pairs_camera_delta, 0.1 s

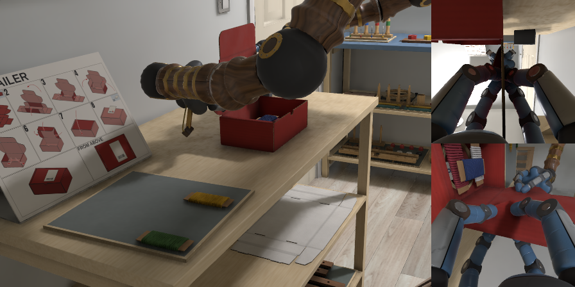R 120 -193 1557, -47 58 -66, -75 -66 -5, 34, tips 0 -27 179, 31 -1 179, 0 27 179, -28 0 179. L 17 -137 1407, 50 0 87, -69 60 40, 2, tips 0 10 176, 11 -1 176, 1 -11 176, -10 0 177. Base. Camera 485, -5 -94 -33

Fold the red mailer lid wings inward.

R: position x=-3 y=+3 z=-1 rotation rx=+0.0 ry=+0.1 rz=+0.0 grip=-9 thumb thumb_x=+0 thumb_y=+5 thumb_z=+0 index index_x=+0 index_y=+1 index_z=+0 middle middle_x=+0 middle_y=-5 middle_z=+0 ring ring_x=+5 ring_y=+0 ring_z=+0 | L: position x=+0 y=+0 z=+0 rotation rx=+0.0 ry=+0.1 rz=+0.1 grip=-2 thumb thumb_x=+0 thumb_y=-26 thumb_z=-20 index index_x=-33 index_y=+7 index_z=-26 middle middle_x=-6 middle_y=+34 middle_z=-27 ring ring_x=+37 ring_y=-4 ring_z=-31 | base forward=+0 left=+0 turn_left=+0.0
